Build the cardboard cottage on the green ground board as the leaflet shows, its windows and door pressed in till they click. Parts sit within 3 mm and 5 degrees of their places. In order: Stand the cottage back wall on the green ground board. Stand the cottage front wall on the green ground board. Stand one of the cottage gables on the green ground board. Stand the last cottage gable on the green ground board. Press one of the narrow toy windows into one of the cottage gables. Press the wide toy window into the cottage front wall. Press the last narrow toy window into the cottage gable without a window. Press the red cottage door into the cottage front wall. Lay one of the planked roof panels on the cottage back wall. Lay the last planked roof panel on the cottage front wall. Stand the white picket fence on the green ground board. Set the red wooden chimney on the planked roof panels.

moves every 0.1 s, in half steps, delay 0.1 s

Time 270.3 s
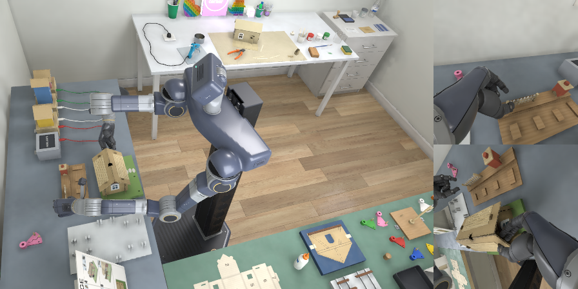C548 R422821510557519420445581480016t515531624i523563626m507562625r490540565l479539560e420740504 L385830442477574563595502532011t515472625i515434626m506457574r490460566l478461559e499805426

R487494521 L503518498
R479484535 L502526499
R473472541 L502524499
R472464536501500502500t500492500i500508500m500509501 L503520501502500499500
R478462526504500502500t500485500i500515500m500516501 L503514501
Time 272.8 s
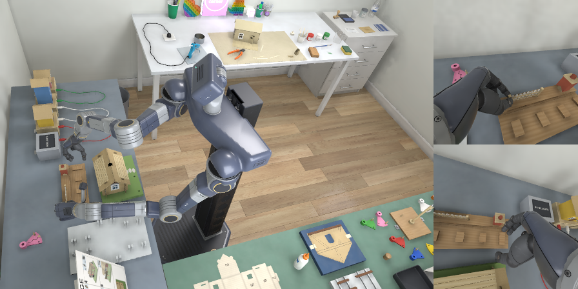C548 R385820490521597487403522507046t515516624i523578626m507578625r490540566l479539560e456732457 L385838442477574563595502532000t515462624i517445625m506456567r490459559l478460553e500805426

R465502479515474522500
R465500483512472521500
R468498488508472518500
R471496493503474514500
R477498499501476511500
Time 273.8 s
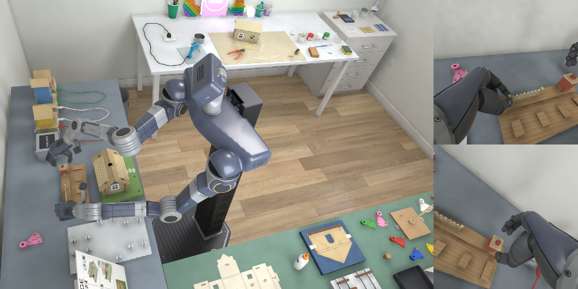C548 R370826487501600500405501468046t515516624i523578626m507578625r490540566l479539560e452743459 L385838442477574563595502532000t515462624i517445625m506456566r490459559l478460553e500805426

hold
hold
R504512500 L503492501
R502528499 L503488501
R500534500 L502482499
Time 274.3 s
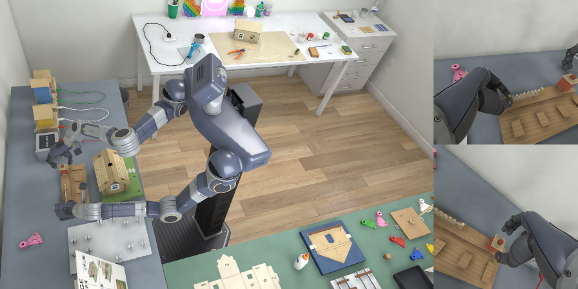C548 R370829487501600500405501467046t515516624i523578626m507578625r490540566l479539560e451746459 L385837442477574563595502532000t515462624i517445625m506456566r490459559l478460553e500805426

R500528500499502503500 L500478500
R503522501 L500472500
R503514498 L503470501
R502508499 L503468501
R502504499t500505500i500495500m500496500 L503472501
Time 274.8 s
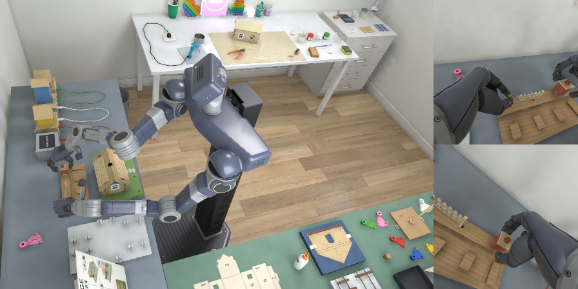C548 R370835486500600500405500468046t515516624i523578626m507578625r490540566l479539560e451749460 L385830442477574563595502532000t515462624i517445625m506456566r490459559l478460553e499805426

Rt500506500m500495500 L503478501
Ri500494500m500495500 L503484501
Rt500505500i500494500m500495500
Rt500504500i500494500m500495500
Rt500504500i500494500m500495500 L502498499
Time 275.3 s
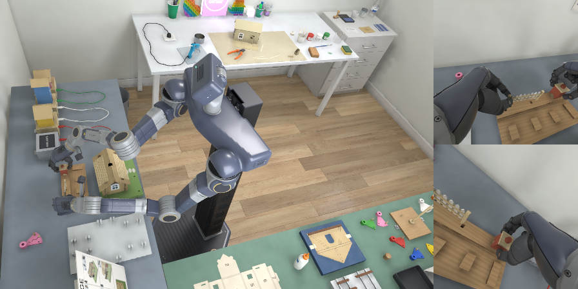C548 R370835486500600500405500468030t515524625i523568626m507570625r490540566l479539560e451750460 L385826442477574563595502532000t515462624i517445625m506456566r490459559l478460553e499804425

Rt500504500i500494500m500495500
Rt500505500i500494500m500495500 Lt502494499m500499500
Rt500500499i500499500m500495500
Rt500504499i500497499m500499500 L507496501
Rt501508498i500496498m499499499r500501498l500500498 L530486499507500501500
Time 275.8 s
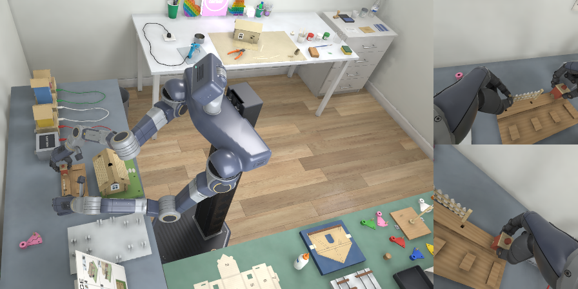C548 R370835486500600500405500468026t515524624i524565626m507565626r490540566l479539560e451749460 L385826442477574563595502532000t516462624i517445625m506456566r490459559l478460553e499804425

Rr500500497 L556472498515498503500
R503498501m500498499r500500497l501500497 L580460496521496504500
R503494501r500500497 L595456497524496502500
R503480501i499495499l501500498 L601454500524496502500
R503462501r500501498l500500498 L601456505524494502500
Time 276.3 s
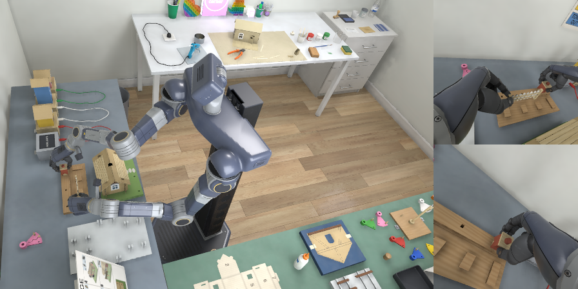C548 R370834487500600500405500468025t515526624i524565625m507566625r490540561l479539556e451748460 L406816441473561575593498536000t516462624i517445625m506455566r490459559l478460553e516814427

R504448500 L602460506522494502500
R509444500499498498500e508472493 L604464510522496502500
R520460498501496497500r500501498l500501499 L607468515519496501500
R531478498501494497500 L606474521514496501500
R550478499499496498500 L605486530509496500500
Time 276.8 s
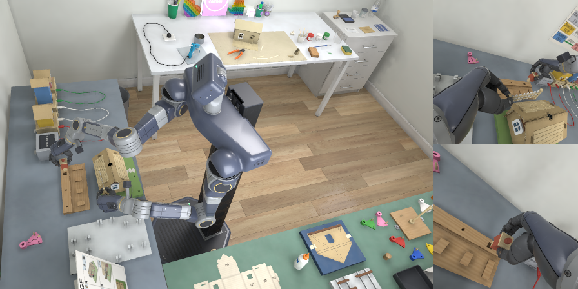C548 R374823486501600500406501466024t515526624i524564626m507566625r490541559l478540554e454742457 L434806445467547582591493540000t516462624i517445625m506455566r490459559l478460553e542818430

R568466498 L603498540503496498500
R584456498500498500500 L596514551494498494500
R592450496 L582530559484498493500
R594448495 L561546567477498492500
R593446498e582456483 L542554566473498492500
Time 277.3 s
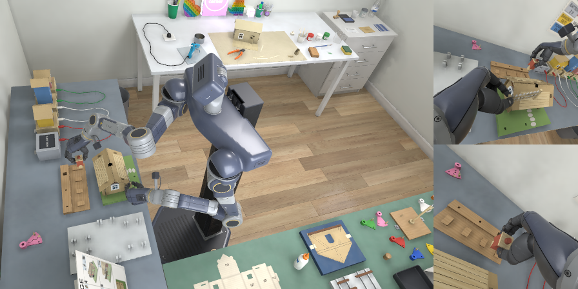C548 R396811485500600500407500464024t515526624i524564626m507566625r490541559l478540554e471731451 L457813458467556576589492544000t516462624i517445625m506455566r490459559l478460553e570813429

R594446500e592484484 L524548555475500493500
R593448498e606522481 L512542541479500496500
R586452497e603534488 L506544531482500496500
R575458499e589536495 L506550527485500497500
R562476499e572528501 L504550519490500499500
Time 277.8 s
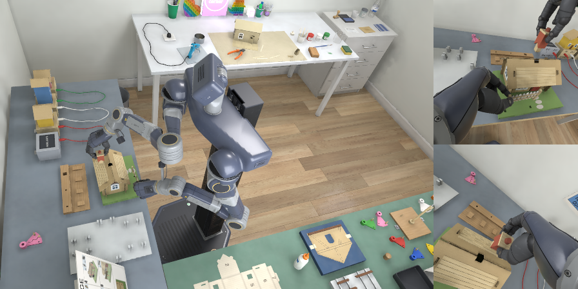C548 R419798484501600500407500464024t515526624i524564626m507566625r490541559l478540554e498735447 L461826469469570564589497546000t516462624i517445625m506455566r490459559l478460553e573812426

R547494498e559524503 L501544511496500498500
R528516500e533528502 L501528502499500498500
R512528500
R503520501
L501500502t500494498r500499500
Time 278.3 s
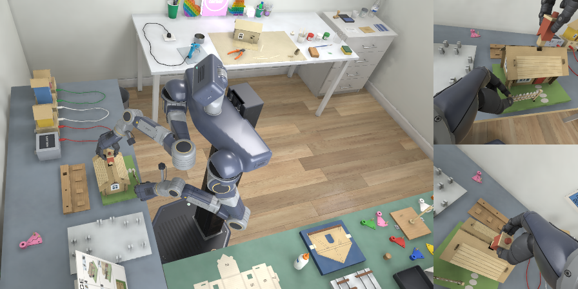C548 R426801484501600500407501464024t515526624i524564626m507566625r490541559l478540554e506741448 L461832469470572563589497546000t516462624i517445625m506455566r490459559l478460553e574812426

hold
hold
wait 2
L499500503
R499500503
hold
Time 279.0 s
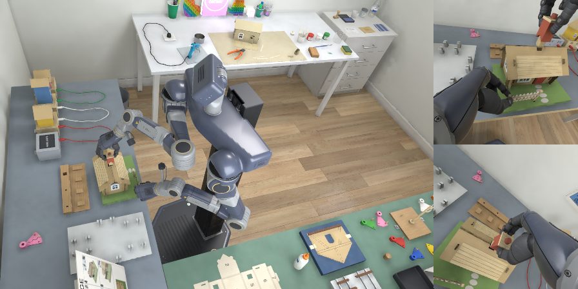C548 R426801484501600500407501464024t515526624i524564626m507566625r490541559l478540554e506741448 L461833470470572563589497546000t516462624i517445625m506455566r490458559l478460553e573813426

hold
hold
R501500502
R501504502499500498500
R501506502
R501508502
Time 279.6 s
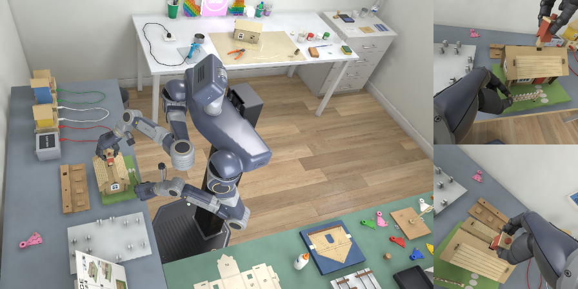C548 R426802484502600499407502464024t515526624i524564626m507566625r490541559l478540554e505741447 L461833470470572563589497546000t516462624i517445625m506455566r490458559l478460553e573813426

R501510502
R501512502m500497498 L501500502
R501512502
R503514501
R503514501
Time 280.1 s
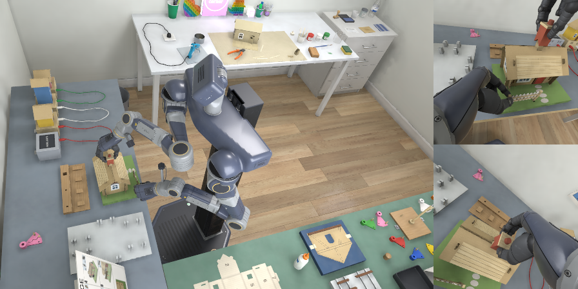C548 R426805484502600499407502464024t515526624i524564626m507565624r490541559l478540554e504743447 L461833470470572563589497546000t516462624i517445625m506455566r490458559l478460553e573813426

R501514502
R501512502
R501508502
R503506501
hold
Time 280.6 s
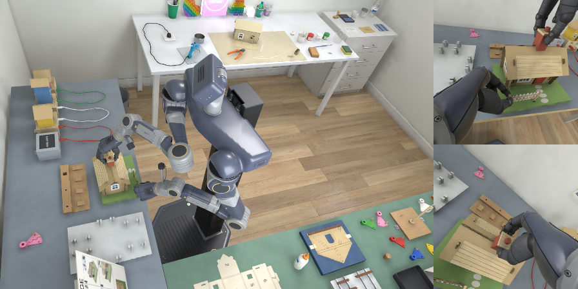C548 R426808484502600499407502464024t515526624i524564626m507565624r490541559l478540554e504745447 L461833470470572563589497546000t516462624i517445625m506455566r490458559l478460553e573813426

R501502502
R501500502
hold
hold
Rt501504500i499498500m500499500
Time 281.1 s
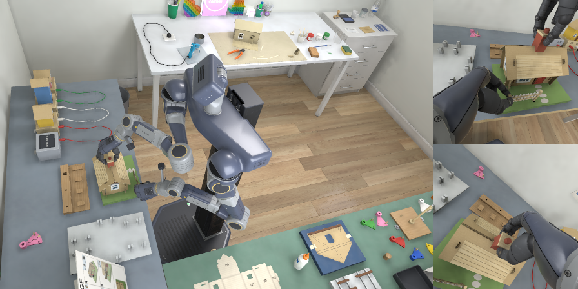C548 R426809484502600499407502464024t515526624i524564626m507565624r490541559l478540554e504745447 L461833470470572563589497546000t516462624i517445625m506455566r490458559l478460553e573813426

Rt500501500i500499500m500499500
Rt500499500i500501500m500502500
R501500502t500497500i500503500m500503500
Rt500496500i500504500m500504500
Rt500493499i500510499m500508500r500500502l500500501
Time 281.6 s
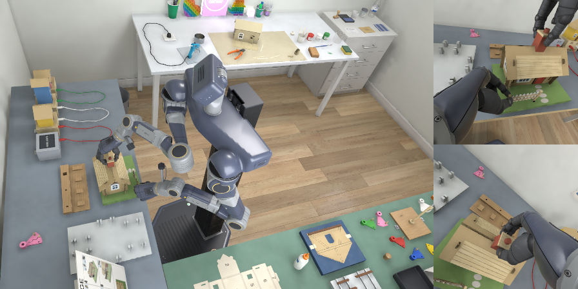C548 R426809484502600499407502464029t515523625i524567626m507568625r490541559l478540554e504745447 L461833470470572563589497546000t516462624i517445625m506455566r490458559l478460553e573813426

Rr500499504l500499503
Rt500497500i500506500r500499505l501498503
Rm500502500r500499504l501499503
hold
Rm499501501r500500502l500500502
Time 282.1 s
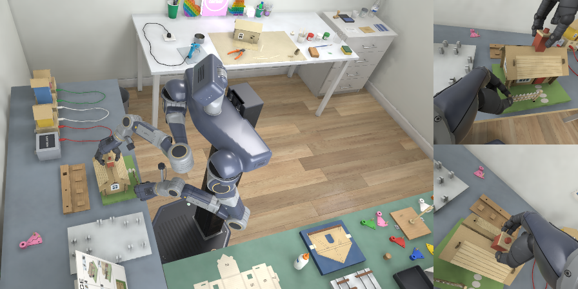C548 R426809484502600499407502464044t515517624i524576626m507576625r490540564l479539558e504745447 L461833470470572563589497546000t516462624i517445625m506455566r490458559l478460553e573813426

hold
hold
R501490502 L501500502501502502500
R501478502 L500502500504504502500
R501466502 L502502499505504504500
R503458501 L502502499506504506500
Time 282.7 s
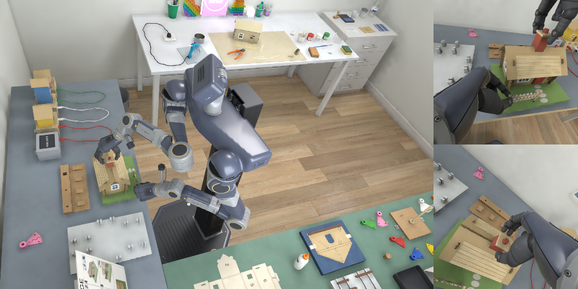C548 R426804484502600499407502464044t515517624i524576626m506576626r490540566l479539559e504742447 L461833470470570565590498544000t516462624i517445625m506455566r490458559l478460553e574812426

R503452501 L502502499505502504500
R501450502e502474503 L500502500504502502500
R501456502e501496502
R501462502 L501500502
R501472502e498504501
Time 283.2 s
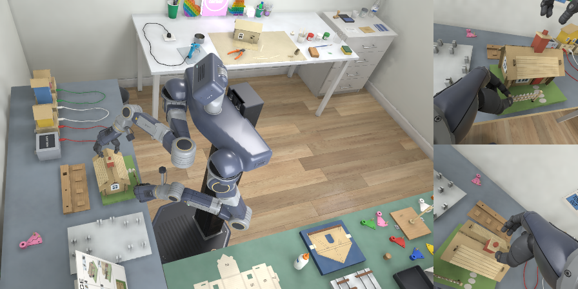C548 R426792484502600500407502464044t515517624i524576626m506576626r490540566l479539559e506737448 L461833469470567567591498542000t516462624i517445625m506455566r490458559l478460553e575810425

R501480502e496512500
hold
hold
hold
hold
L501502502
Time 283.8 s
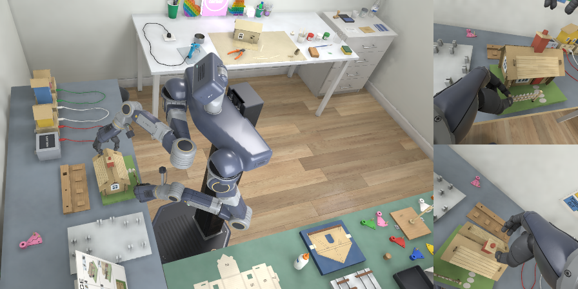C548 R426790484502600499407502464044t515517624i524576626m506576626r490540566l479539559e505739448 L461833469470567567591498542000t516462624i517445625m506455566r490458559l478460553e576810425

L501504502499500503500
L504506502
L504506502
L501508502
L500510500
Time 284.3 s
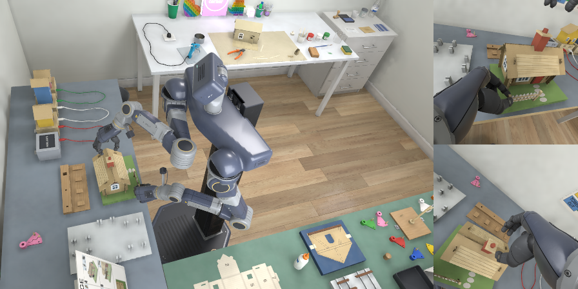C548 R426790484502600499407502464044t515517624i524576626m506576626r490540566l479539559e505739448 L461835470469567567591499542000t516462624i517445625m506455566r490458559l478460553e576810425

L500510500501500502500
L503508501
L503506501
L501506502
hold
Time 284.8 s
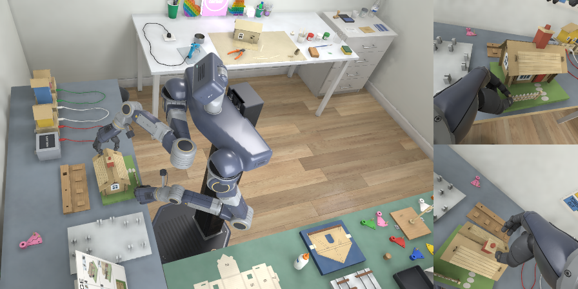C548 R426790484502600499407502464044t515517624i524576626m506576626r490540566l479539559e506739448 L461838469469567568591500542000t516462624i517445625m506455566r490458559l478460553e577810425

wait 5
Lt500497499i500503499
Lt501500500i500501500
Lt500501500i500498500
Lt500503500i500497500
Lt500504500i500496500
Lt500506500i499494500m500500502r500501502l500500501
Lm500502504r500500502l500500502
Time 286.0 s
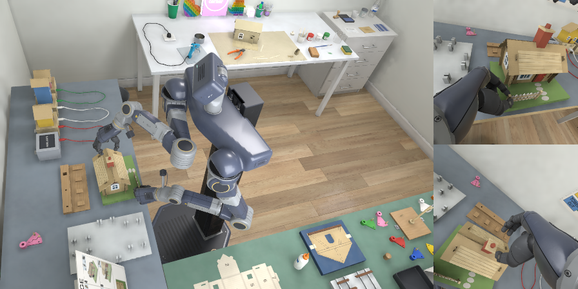C548 R426790484502600499407502464044t515517624i524576626m506576626r490540566l479539559e505739448 L461838469469567568591500542003t516466624i516441626m506455567r490458559l478460553e577810425

Lt499503500m500501504r500500503
Lm500501504r500500503l500500502
hold
Lm500500502r500500502l500500502
Lm500499502r500500502
Ll500500502
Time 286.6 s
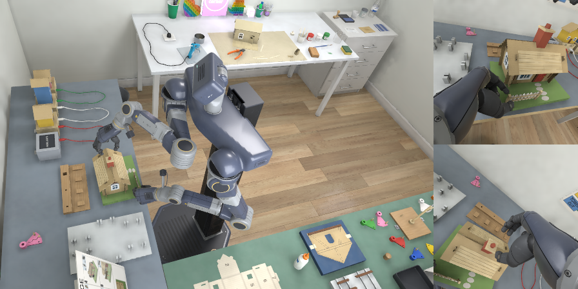C548 R426790484502600499407502464044t515517624i524576626m506576626r490540566l479539559e505739448 L461838469469567568591500542008t515470624i516437626m506457573r490459565l478460557e577810425

Lr500501501
Lr500501501
R500496509 L504490495l501501501
R502492524 L509474483
R504486539 L513460474l501501501
R503484549 L515448471
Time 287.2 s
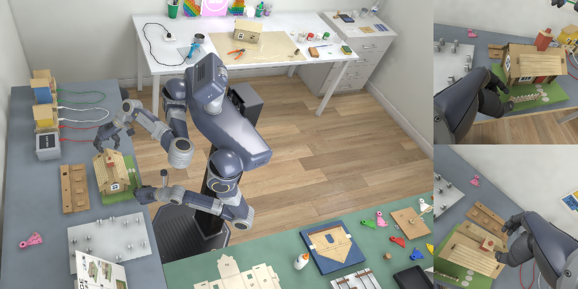C548 R426788488502600500407502464044t515517624i524576626m506576626r490540566l479539559e501737447 L462833466469567568591500542008t515470624i516437626m506456574r490460566l479461559e579809424

R501482555 L519442469t500508500i499492500
R502482556 L520440470t500516500i499484500e511500496
R504484551e428488506 L523440468e513498495
R502486540e438498508 L533440465
R501490527e457498509 L534448467
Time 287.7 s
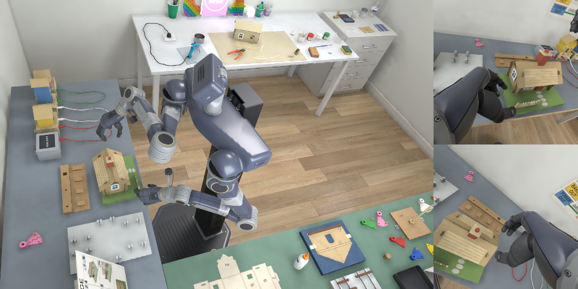C548 R426784502502600499407501464044t515517624i524576626m506576626r490540566l479539559e483733448 L469817457468567567591500542031t515485624i515422626m506456574r490460566l479461560e584806423

L527464475
L517478486
hold
hold
hold
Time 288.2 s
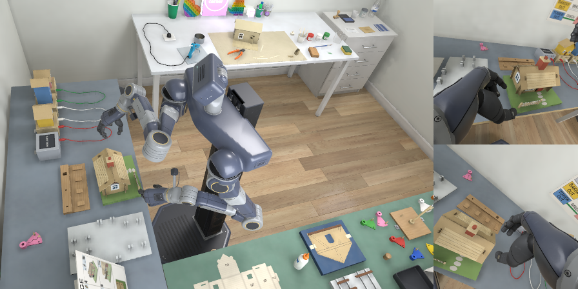C548 R426784503502600499407502464044t515517624i524576626m506576626r490540566l479539559e481733448 L472811453469567568591500542032t515486624i515421626m506456574r490460566l479461560e586804423

hold
hold
hold
hold
hold
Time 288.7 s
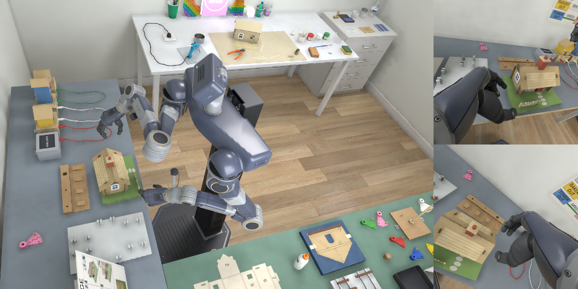C548 R426784503502600499407502464044t515517624i524576626m506576626r490540566l479539559e481733448 L472811453469567568591500542032t515486624i515421626m506456574r490460566l479461560e586804423

hold
